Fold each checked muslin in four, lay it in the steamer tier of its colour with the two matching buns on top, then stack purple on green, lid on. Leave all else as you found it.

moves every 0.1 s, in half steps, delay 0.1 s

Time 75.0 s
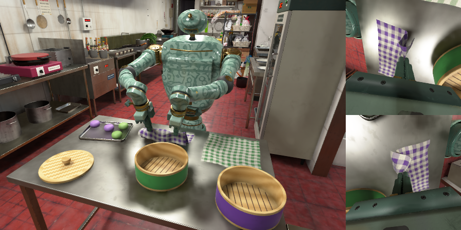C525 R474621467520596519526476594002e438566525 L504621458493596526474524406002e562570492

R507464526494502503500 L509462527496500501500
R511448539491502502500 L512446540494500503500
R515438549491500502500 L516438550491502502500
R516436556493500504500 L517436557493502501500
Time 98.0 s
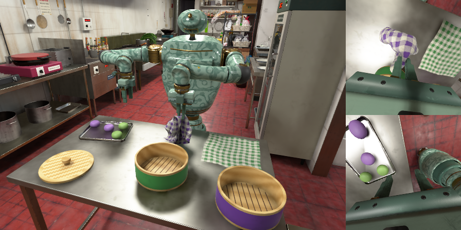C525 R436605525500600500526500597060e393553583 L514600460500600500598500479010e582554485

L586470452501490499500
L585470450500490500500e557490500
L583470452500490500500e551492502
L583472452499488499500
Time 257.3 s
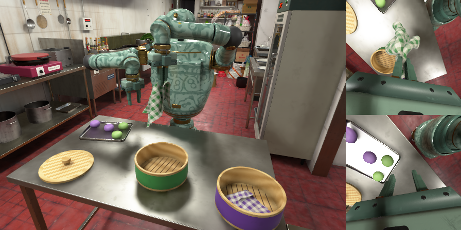C525 R454603504500600500569500572045e388554535 L496561458499600500583501556009e566515479

B493502560
B494502554
B495502546
B496502536
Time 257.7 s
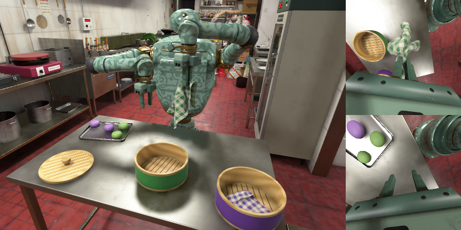C525 R469603497500600500556500583045e399554517 L519561459499600500573501569009e584515491

B497501528
B498500519
B499500508
L499500501
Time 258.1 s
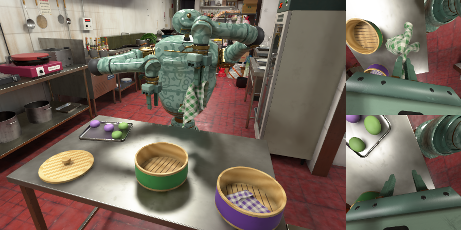C525 R475603495500600500551500586045e404554511 L527561460499600499568501573009e590515496

hold
hold
hold
hold
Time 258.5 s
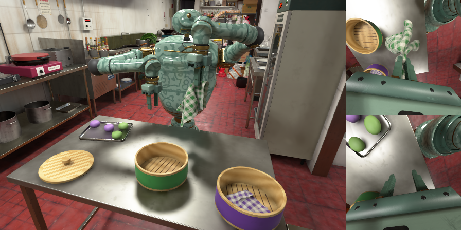C525 R475603495500600500551500586045e404554511 L527561460500600499568501573009e590515496

hold
hold
hold
hold
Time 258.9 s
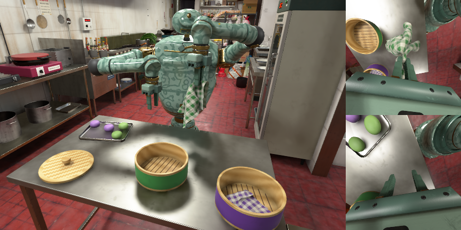C525 R475603495500600500551500586045e404554511 L527561460500600499568501573009e590515496

hold
hold
hold
hold
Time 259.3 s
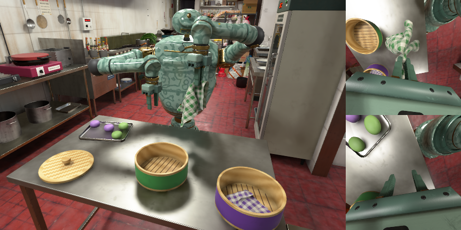C525 R475603495500600500551500586045e404554511 L527561460500600499568501573009e590515496

hold
hold
L494518508
L488538514
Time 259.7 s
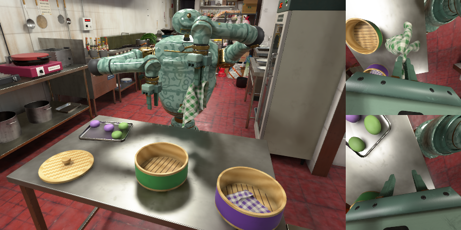C525 R475603495500600500551500586045e404554511 L526563461500600500568501573009e590516496

L482558519
L479572522
L484574518501500501500
L492574510503500503500
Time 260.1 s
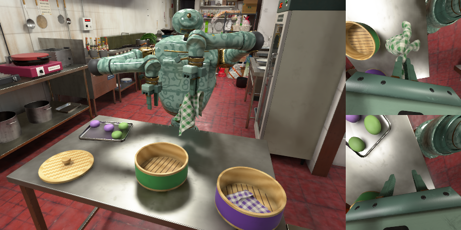C525 R475603495500600500551500586045e404554511 L522578465500600500568500573009e589522493

L506570497507500507500
L516562485509500510500
L524554479509500510500
L527554476509500510500
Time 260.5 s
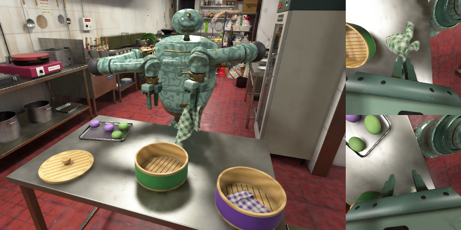C525 R475603495500600500551500586045e404554511 L525592462493600506568500573009e594534490

L528550474509500510500
L531548472508500509500
L533546470508500509500
L533546470509500510500
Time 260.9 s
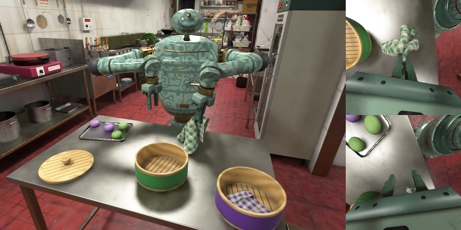C525 R475603495500600500551500586045e404554511 L531601457487598512568500573009e598541490

L533542470508500509500
L533538470508500509500
L533532470505500509500
L533532470505500509500
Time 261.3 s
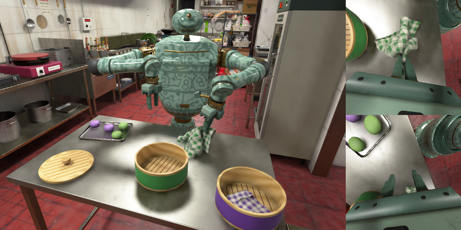C525 R475603495500600500551500586045e404554511 L539611449479596519568500573009e601552490

L530528473507500507500
L524522479505500506500
L513512488503500503500
hold
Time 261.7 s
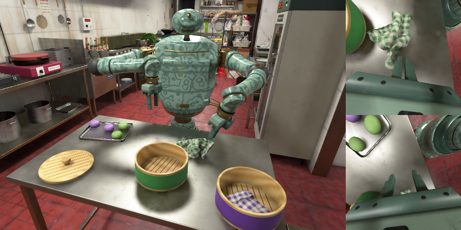C525 R475603495500600500551500586045e404554511 L544617444475594524568500573009e600556490

hold
hold
L500500500
hold
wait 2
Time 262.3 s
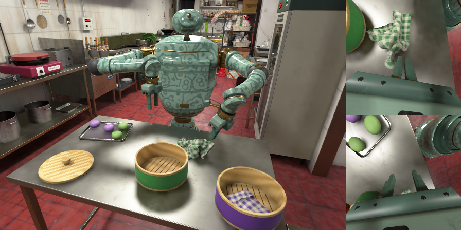C525 R475603495500600500551500586045e404554511 L544617444475594524568500573009e599557490

R512504486500496500500 L504498504500500500531
R527510470500492500500 L508498509499500499500
R542516451500488500500 L510496502495500494500
R553518436500484500500 L510490493489500491500
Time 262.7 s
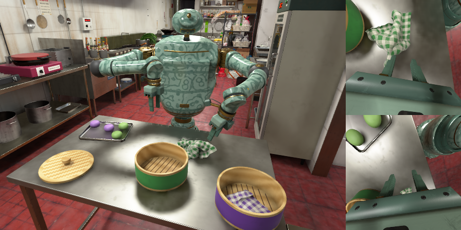C525 R480605489500600501546499589045e410556506 L545616445477595522568500573040e601556490

R559522431500482500500 L511486485482500484500
R562522428497480500500 L511482479479500476500
R562522428497480500500 L508480476477500475500
R556520431497482500500e572532472 L510480475477500475500
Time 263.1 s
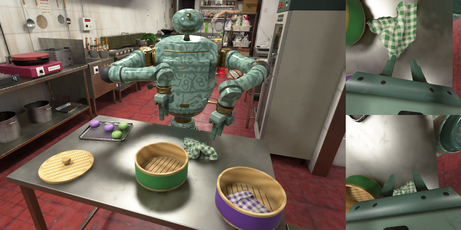C525 R494610473499600501533499594045e425561497 L547613441492599507568500573040e600550490

R547518444497486500500 L511480476477500475500
R535512461499490499500 L511480476476500476500
R515506481 L508480479477500478500
R506500495497498500500 L508482482481500479500
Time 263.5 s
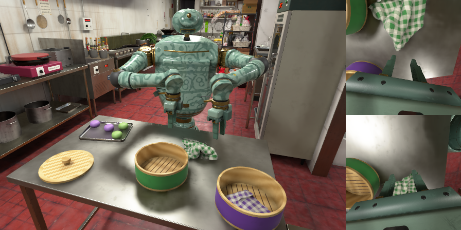C525 R501613464500600501526499597045e435565494 L550609435510599490568501573040e597545489

L503488492489500488500
hold
L501498499
R499500501
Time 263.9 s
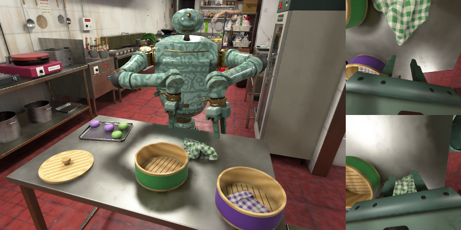C525 R501613464499600500525500597045e435565494 L550608434515598485568500573040e596543489

hold
R500500503 L497502503500500500520
R503500516 L493514504504498504500
R508504533500502500500 L484526503509496510500
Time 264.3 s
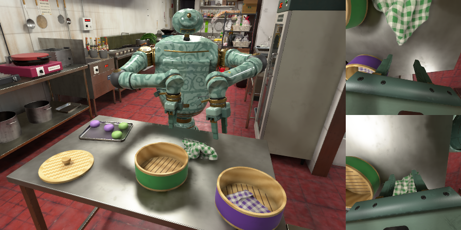C525 R502613465500600500526500597045e435565494 L550609434514598487568500574060e596544489

R513506553501504499500 L479536503515496516500
R515508564501504499500 L478540506516496518500
R514508557500504500500 L483538505513496515500
R509506543 L487536504509498510500
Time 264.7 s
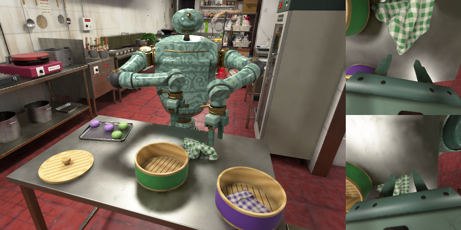C525 R504615477500600500528500596045e434565495 L545617435503600498565500576060e593551488

R506502524 L491534502
L496530501
L499528501
L500530500
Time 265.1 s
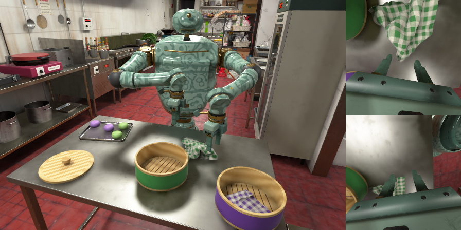C525 R505615480500600500529500596045e434565495 L544624435501600500565500576060e591556488

L500528500
L501524501500500500480
L501514501
L500504500500500500460
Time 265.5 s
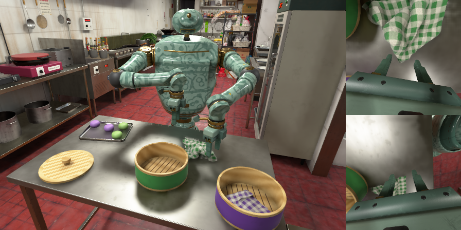C525 R505615480500600500529500596045e434565495 L544630435500600500565500576040e590559488

hold
L500498503500500500480
L501498501
hold
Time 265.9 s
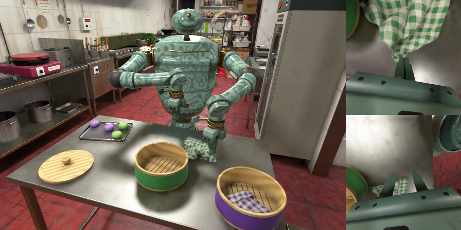C525 R505615480500600500529500596045e434565495 L544630435500600500565499576002e590559488

hold
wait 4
R499498501500500500460 L500494500500500500538
R499494501500500500460 L501486501
R500492500500500500473 L504472502500502500500
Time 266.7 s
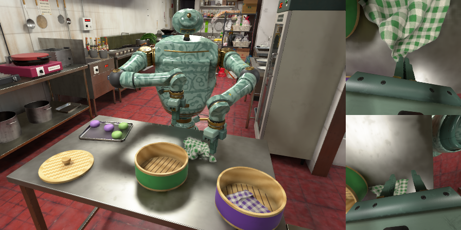C525 R505615480500600500529500596012e433565495 L544629434500600500565499576032e590559488

R501492501 L510458499500508500500
L518448499499516501500
L528442499499520501500
L540444499500524500500
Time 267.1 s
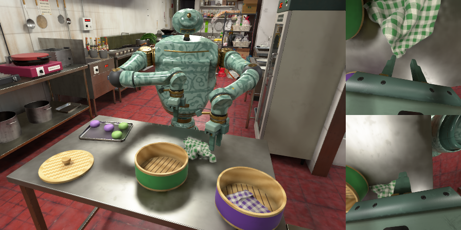C525 R505614480500600500529500596000e434564495 L548620434500600499571500570040e596553489

L547454501500530500500
L555462501501536501500
L559466500503538500500
L562468500501538499500
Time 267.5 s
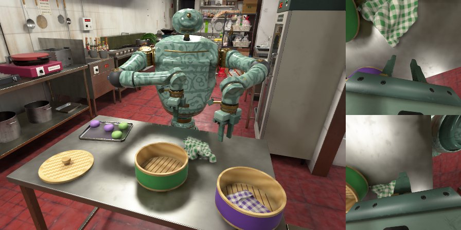C525 R505614480500600500529500596000e434564495 L558610434499600500586501551040e605550491

L564468502500536500500
R510502496 L554474503500536500500
R529506487 L535480503500536500500
R551512476 L520486504500536500500
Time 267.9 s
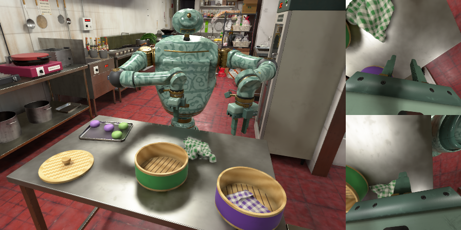C525 R506614480500600500529500596000e434564494 L570604434500600500596501528040e611549494

R575516464 L511490503500536500500
R581528462499502499500 L508492503500536500500
R575544464 L507490502500538500500
R554556476 L506490503500536500500
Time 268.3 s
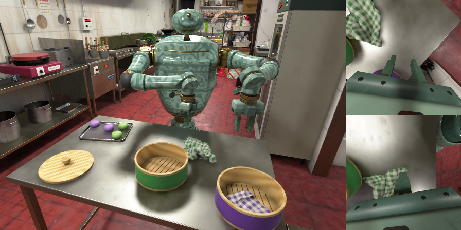C525 R522620472500600501529499596000e454569492 L573602435499600500600501497040e614549495

R523560490 L506490503500536500500
R504558499 L506490503500536500500
R500550500 L506490503500536500500
R500536500 L507490502500538500500
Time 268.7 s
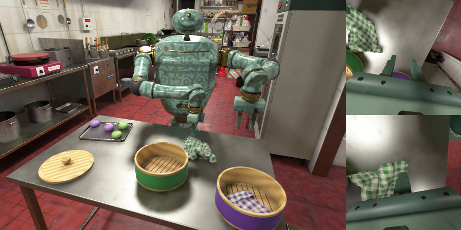C525 R527633470500600500529500596000e458577494 L575600435499600500595500469040e615550496

R499518501 L507490502500536500500
R499508501 L506490503499536499500
R500504500 L506490503499536499500
R501506501 L508492503500536500500
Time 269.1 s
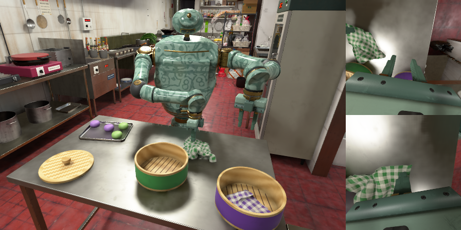C525 R527637469500600500529500596000e458579495 L576598436500600499583500444040e616551496

R500506503 L506490503500538500500
R500506508 L506490503500538500500
R498506518500498500500 L506490503500536500500
R497506530500496500500 L507490505500536500500
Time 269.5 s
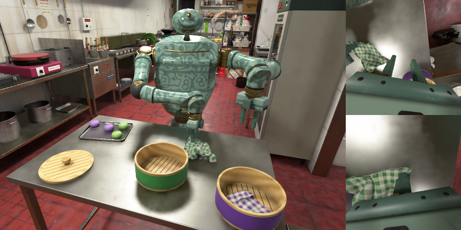C525 R527638471501600500529500596000e458579495 L578596436500600500564500423040e616551497

R496508534500496500500 L507492505500536500500
R497506535501496501500 L507492502500536500500
R497506535501496501500 L507492502500538500500
R495506537500496500500 L507490502500536500500
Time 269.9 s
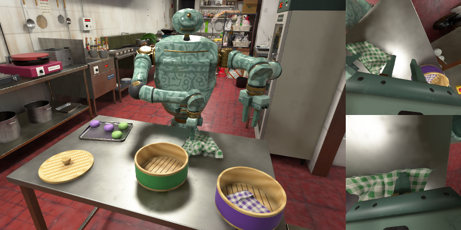C525 R527638477500600500526500597000e455580495 L579594436500600500540500408040e617552497

R495506537501496499500 L506490503500532500500
R497506535503496500500 L503492503500522500500
R497506532501496501500 L501496501500510500500
R497506527
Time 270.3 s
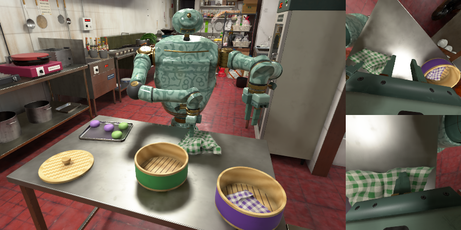C525 R526638484500600500523500597000e453580495 L580593437500600500521500402040e618552497

L500500500
hold
hold
hold
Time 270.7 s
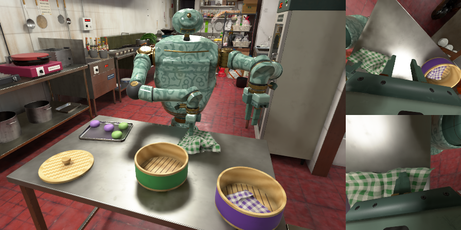C525 R526638487500600500523500597000e453580495 L580593437500600500520500402040e618552497

R499490501 L501514504500510500500
R499472501500500500540 L502530509500522500520
R500456492500500500540 L502538514500528500500
R502448479501502499540 L499538520500530500500
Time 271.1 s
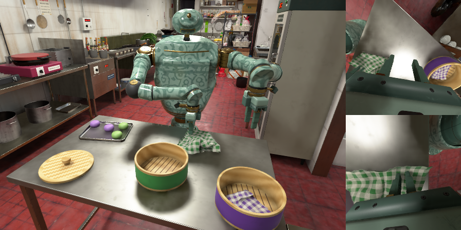C525 R526633486500600500523500597040e453576494 L580598438500600500507500400060e619556498

R503448459501504499520 L499532523500532500500
R503454443500506500500 L498524521500532500500
R502464449500506500500 L496518522500528500500
R503474465 L498516521500524500500
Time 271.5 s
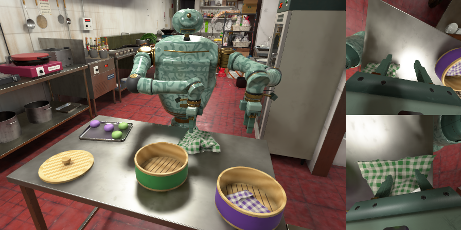C525 R526623476500600501526499596060e455569492 L580604443500600500484500401060e622561501

R502486482 L498508513
L497502506500504500500
L499498501
hold
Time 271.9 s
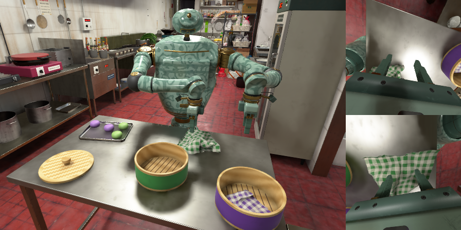C525 R527621473501600501527499596060e456568491 L580605444500600500478500403060e623563502

R499502501500502500500
R487508498500508500500
R473516494499512501500
R465528491499514501500
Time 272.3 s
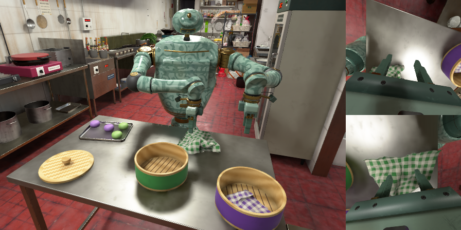C525 R524623473500600500531500595060e453569492 L580605444500600500478500402060e623562502

R465536491499516501500
R479542498
R492544500
R499542501500500500500
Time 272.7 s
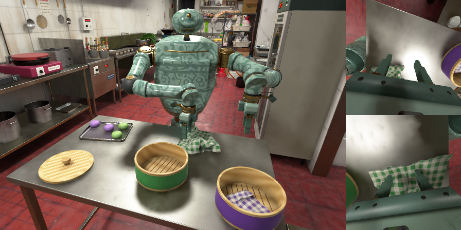C525 R519632471500600500538500592060e450574494 L580605444500600500478500402060e623562502

R500534500
R501520501
R501510501
R500506500
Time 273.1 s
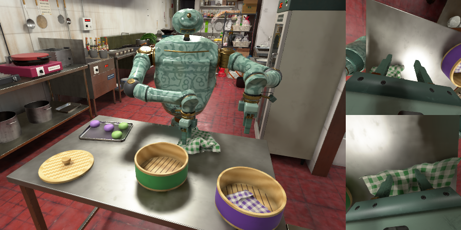C525 R519637471500600500538500592060e450577495 L580605444500600500478500402060e623562502

R500506500
R499506501
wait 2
R499506501500500500490
R500506500500500500490
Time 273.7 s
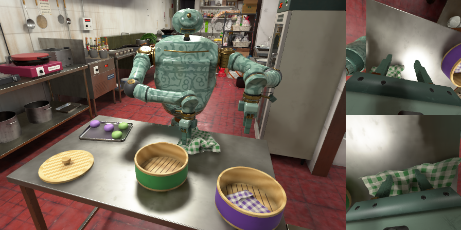C525 R519638471500600500538500593060e450578495 L580605445500600500478500402060e623562502

R503506500500500500490
R503506500500502500490
R503506500500502500490
R501504499500500500490
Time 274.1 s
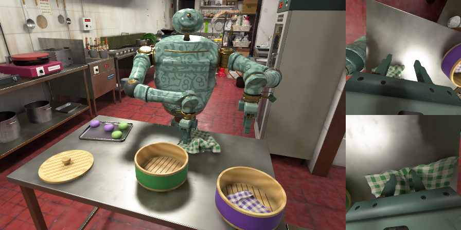C525 R520638471500600500539500592038e451578495 L580605445500600500478500402060e623562502

R501504499500500500490
R500506500500500500490
R501506501500500500490
R500504503500500500490
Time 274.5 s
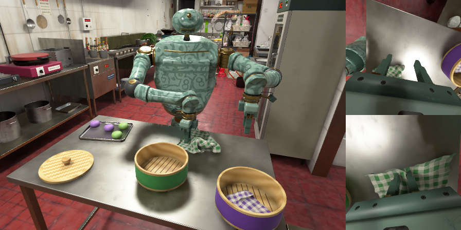C525 R520638471500600500538500592019e451578495 L580605445500600500478500402060e623562502

R499504501500500500491
R499504501500500500495
R499504501500500500495
hold
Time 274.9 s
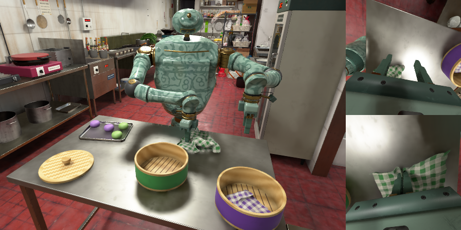C525 R520638471500600500538500592004e451577495 L580605445500600500478500402060e623562502

hold
R503484500
R506466497
R510450496501498499500
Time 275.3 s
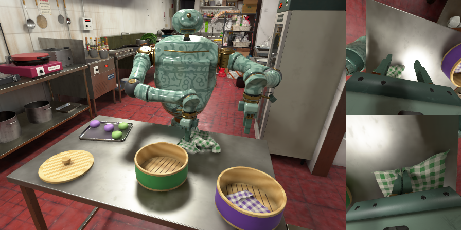C525 R521635470500600500538500592003e452575494 L580605444500600500478500402060e623562502

R512442495
R513436494500498500500
R510434493500498500500
R512426492
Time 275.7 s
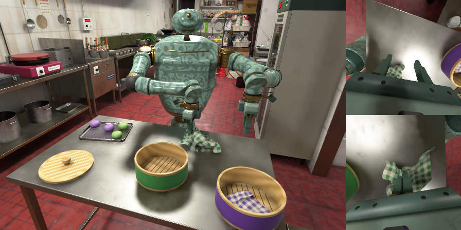C525 R523621469500600500537500593003e453566491 L580605444500600500478500402060e623562502

R513420494500498500500
R515418492
R515418492500498500500
R513418491500498500500
